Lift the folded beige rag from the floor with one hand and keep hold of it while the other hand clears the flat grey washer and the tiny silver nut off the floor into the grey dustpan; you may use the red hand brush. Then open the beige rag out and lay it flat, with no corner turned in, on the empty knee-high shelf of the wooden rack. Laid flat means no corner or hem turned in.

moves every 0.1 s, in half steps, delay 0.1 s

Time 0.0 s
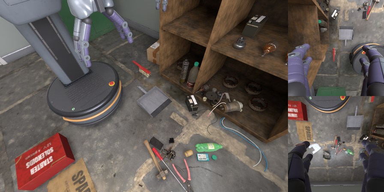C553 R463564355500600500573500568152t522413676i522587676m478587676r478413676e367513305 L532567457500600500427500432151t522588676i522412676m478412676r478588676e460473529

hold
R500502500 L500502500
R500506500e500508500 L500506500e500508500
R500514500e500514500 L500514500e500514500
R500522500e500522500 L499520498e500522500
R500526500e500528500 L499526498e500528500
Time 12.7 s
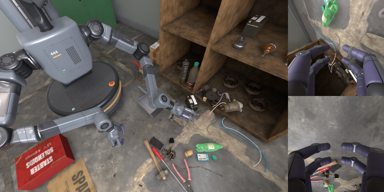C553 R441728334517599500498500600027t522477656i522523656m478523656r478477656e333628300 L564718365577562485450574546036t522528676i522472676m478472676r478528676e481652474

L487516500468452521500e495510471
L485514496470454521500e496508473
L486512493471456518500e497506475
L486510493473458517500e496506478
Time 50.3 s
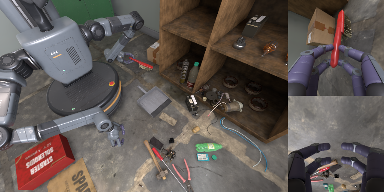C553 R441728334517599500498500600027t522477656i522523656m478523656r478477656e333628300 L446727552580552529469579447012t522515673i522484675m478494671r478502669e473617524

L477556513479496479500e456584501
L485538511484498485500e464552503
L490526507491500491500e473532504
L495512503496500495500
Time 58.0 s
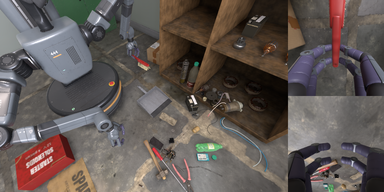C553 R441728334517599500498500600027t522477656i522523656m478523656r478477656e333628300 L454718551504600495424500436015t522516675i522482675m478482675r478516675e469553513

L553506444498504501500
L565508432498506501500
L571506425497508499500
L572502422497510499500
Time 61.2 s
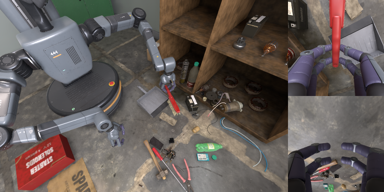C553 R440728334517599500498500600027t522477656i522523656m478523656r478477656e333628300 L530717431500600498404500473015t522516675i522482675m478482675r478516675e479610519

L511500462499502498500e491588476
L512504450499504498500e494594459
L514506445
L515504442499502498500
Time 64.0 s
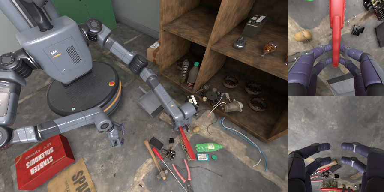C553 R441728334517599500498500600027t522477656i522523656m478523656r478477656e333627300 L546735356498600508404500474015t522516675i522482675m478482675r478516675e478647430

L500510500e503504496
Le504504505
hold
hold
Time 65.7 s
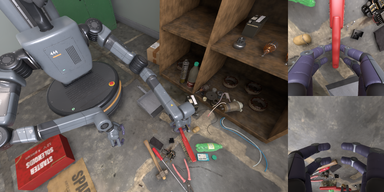C553 R441728334517599500498500600027t522477656i522523656m478523656r478477656e333627300 L547736353500600500404500473015t522516675i522482675m478465675r478534675e478648432

L505486458466496489500
L504484456464496490500
L501484451464494490500
L499484445465490487500e495526531
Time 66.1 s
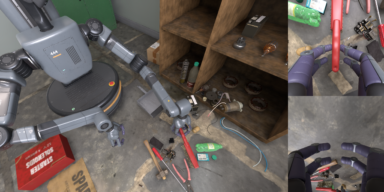C553 R441728334517599500498500600027t522477656i522523656m478523656r478477656e333627300 L548733342507597476405499469015t522516675i522482675m478465675r478534675e477654442

L497486446468490488500
L496486449471490489500
L496488458473492490500
L496492469481494493500
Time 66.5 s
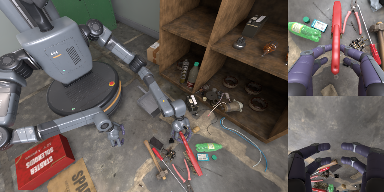C553 R441728334517599500498500600027t522477656i522523656m478523656r478477656e333628300 L547730330517588456407500462015t522516675i522482675m478465675r478534675e475659446

L500498485489498496500
hold
hold
hold
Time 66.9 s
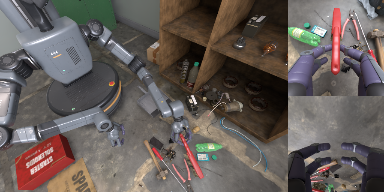C553 R441728334517599500498500600027t522477656i522523656m478523656r478477656e333628300 L547730327520585452408499461015t522516675i522483675m478465675r478534675e473660447

L502494486491496495500
L505490467485492492500
L507490453479488488500
L509488443474484486500
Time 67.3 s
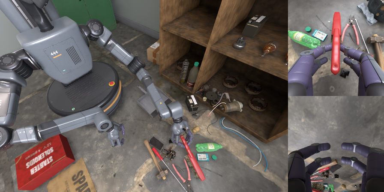C553 R441728334517599500498500600027t522477656i522523656m478523656r478477656e333628300 L548728321525581447410500457015t522516675i522482675m478465675r478534675e472661446

L512488441471482485500
L517486441472482482500
L517488452475478483500
L514488463480474485500
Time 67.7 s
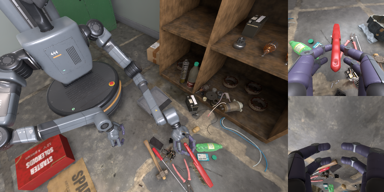C553 R441728334517599500498500600027t522477656i522523656m478523656r478477656e333628300 L552726308541566437416500445015t522516675i522483675m478465675r478534675e466665439

L506490484489472492500e461514468
L495494503496474497500
L484494514500480500500
L474496514501488502500
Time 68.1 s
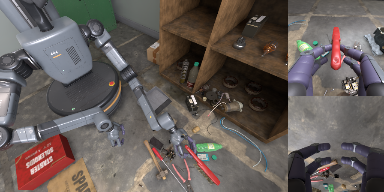C553 R441728334517599500498500600027t522477656i522523656m478523656r478477656e333628300 L553724307555562443428500430015t522517675i522483675m478465675r478534675e458668432

L474496516503494501500
L474498516504496503500
L475496518504498503500
L477496517504498503500
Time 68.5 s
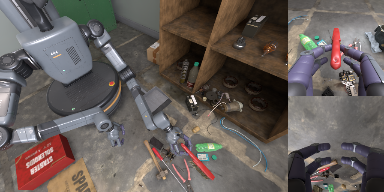C553 R441728334517599500498500600027t522477656i522523656m478523656r478477656e333628300 L547724310555565448432500427015t522517675i522483675m478465675r478534675e454671435

L478498519504500503500
L478496519504500503500
L480498523504502503500
L482496524504504503500e507506530
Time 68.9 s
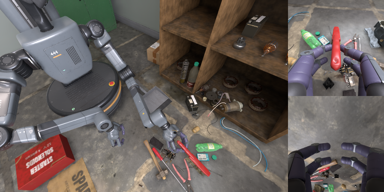C553 R441728334517599500498500600027t522477656i522523656m478523656r478477656e333628300 L542723315554568450432500427015t522517675i522483675m478465675r478534675e452674439

L490498527504508505500e513502533
L496496529504510505500
L499496531504512503500
L499498531504514505500
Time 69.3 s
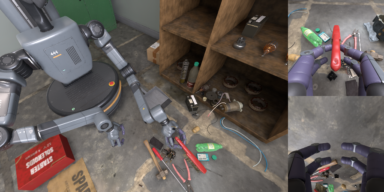C553 R441728334517599500498500600027t522477656i522523656m478523656r478477656e333628300 L540723321548571449427500431015t522517675i522483675m478465675r478534675e454675446

L501498530504514505500
L498496529504512505500
L498498529504512505500
L501498526504512503500
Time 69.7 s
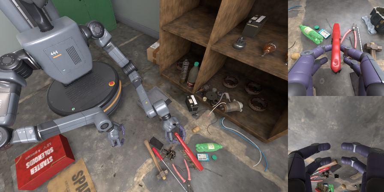C553 R441728334517599500498500600027t522477656i522523656m478523656r478477656e333628300 L539723328541575447421500439015t522517675i522483675m478465675r478534675e457674454

L501498517
L500498504
L500498500501500502500
hold
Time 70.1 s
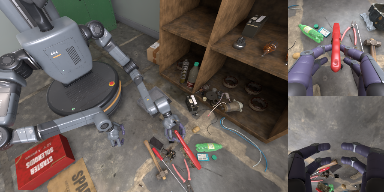C553 R441728334517599500498500600027t522477656i522523656m478523656r478477656e333628300 L539723330538576447418500442015t522517675i522483675m478465675r478534675e459674458

hold
L500500500
hold
hold
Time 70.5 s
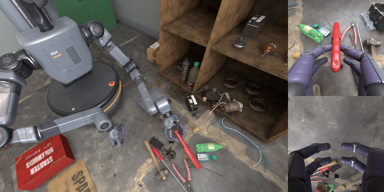C553 R441728334517599500498500600027t522477656i522523656m478523656r478477656e333628300 L539723330537576447418500442015t522517675i522483675m478465675r478534675e459674458

hold
L506498513503508501500
L515498528505516502500
L522496538508522503500
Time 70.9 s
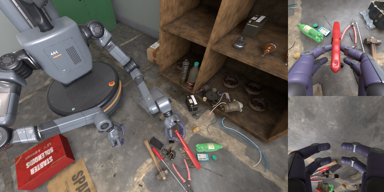C553 R441728334517599500498500600027t522477656i522523656m478523656r478477656e333628300 L540723332535577447416500446015t522517675i522483675m478465675r478534675e460673459

L525496544509528505500
L524496546509526505500
L521496545509522505500
L518498544509520505500e531474523
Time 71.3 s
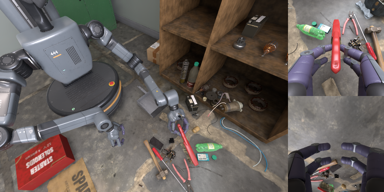C553 R441728334517599500498500600027t522477656i522523656m478523656r478477656e333628300 L545723342523581446407501463015t523517675i522483675m478465675r478534675e467668465

L518496543509518505500e528474522
L513496542508514503500
L506498541508510503500
L497500541508504503500
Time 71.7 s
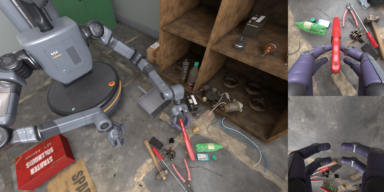C553 R441728334517599500498500600027t522477656i522523656m478523656r478477656e332628300 L548722351514585448403501474015t523517675i522483675m478465675r478534675e472663471

L494498538508500503500
L492498539510500502500
L491498537510500502500
L491498537508500503500
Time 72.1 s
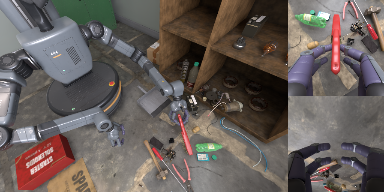C553 R441728334517599500498500600027t522477656i522523656m478523656r478477656e332628300 L546722360513587453403501476015t523517675i522483675m478465675r478534675e473661477

L492500539508500503500
L491498537507500501500
L491498537508500503500
L490498536508500503500
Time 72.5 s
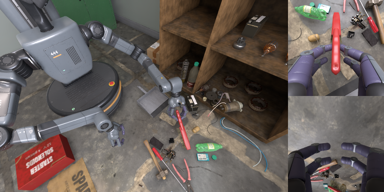C553 R441728334517599500498500600027t522477656i522523656m478523656r478477656e332628300 L544722369512590457403501475015t523517675i522483675m478465675r478534675e472660484

L493498532507500501500
L496500520
L499500507504500503500
hold
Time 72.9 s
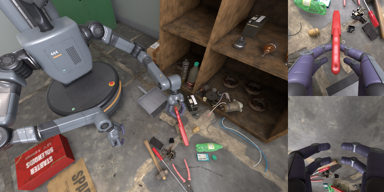C553 R441728334517599500498500600027t522477656i522523656m478523656r478477656e332628300 L542721375511591460403501475015t523517675i522483675m478465675r478534675e472658489

hold
R485498492 L484500508503494501500
R467496480 L468500517503486501500
R451494470 L459500521502482499500
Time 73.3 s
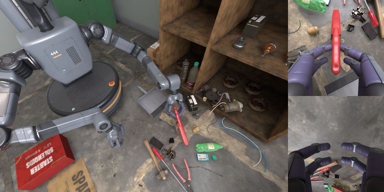C553 R438728333517599500498500600027t522477656i522523656m478523656r478477656e331627300 L540721376511592461404500472015t523517675i522483675m478465675r478534675e472658490

R438492462 L456500518502478499500e478500539
R435492460 L449500508503472501500
R440492462 L443500496503468501500
R453496471 L440502486501466502500
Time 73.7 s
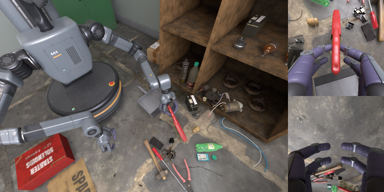C553 R425726324518598500498500600027t522477656i522523656m478523656r478477656e317623299 L530721379519592465411500454015t523517675i522483675m478465675r478534675e466659497

R467496480 L441500481500464500500
R482498491 L441500481502462499500
L440500480503462501500
L443502472503464501500
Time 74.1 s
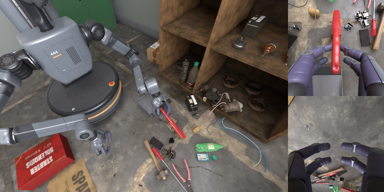C553 R419725321518598500498500600027t522477656i522523656m478523656r478477656e308621300 L517721375528591471428501431015t523516675i522483675m478465675r478534675e458667495

L447500463501464502500
L450500459501462502500e472534440
L451500457502462499500e474530435
L450500455502464499500e472530429
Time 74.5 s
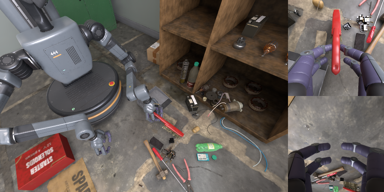C553 R419725321517598500498500600027t522477656i522523656m478523656r478477656e309621300 L505721367535591480451500413015t523517675i522483675m478465675r478534675e451675484

L450500455501466502500
L454500458501470502500e456526430
L458500462501474502500e461518439
L458500471501480502500e486506460
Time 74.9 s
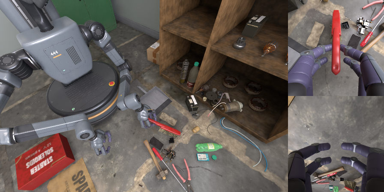C553 R419725321517599500498500600027t522477656i522523656m478523656r478477656e309621300 L495721358539591490474501403015t523517675i522483675m478465675r478534675e443682468

L458498480501488502500e507498481
L458500495500496504500e506498499
L461500507501502506500e507498515
L464500512501506506500e505498520
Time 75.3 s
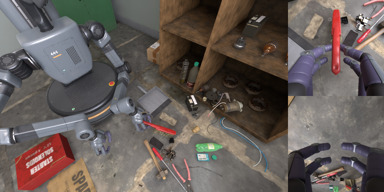C553 R419726321517599500498500600027t522477656i522523656m478523656r478477656e309621300 L486721355539592493482501402015t523517675i522483675m478465675r478534675e442682463

L463500515501508506500e497502521
L465500521501508506500e492502526
L468498521503510505500
L469500523503510505500
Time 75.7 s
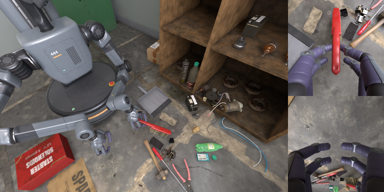C553 R419725321517598500498500600027t522477656i522523656m478523656r478477656e309621300 L478721359536593491476500403015t523517675i522483675m478465675r478534675e442682468

L470500525502510504500
L472500524502510504500e512492534
L474498521501508506500e516490530
L486500513
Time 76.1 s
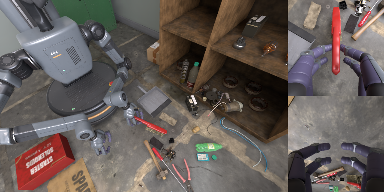C553 R419726321517599500498500600027t522477656i522523656m478523656r478477656e309621300 L471721364533594489468500405015t523517675i522483675m478465675r478534675e442681475

hold
hold
hold
L516500488501496497500e491506485
L537500476499492494500e492508473
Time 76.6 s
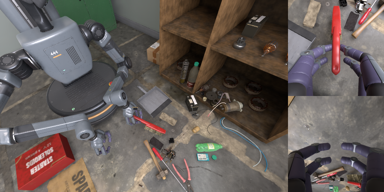C553 R419726321517599500498500600027t522477656i522523656m478523656r478477656e309621300 L470721365532594489468500405015t523517675i522483675m478465675r478534675e442681477

L550502470498490492500e503504468
L555502470498488490500e499506465
L557502471496488491500e498504468
L560502477496490491500e505500473
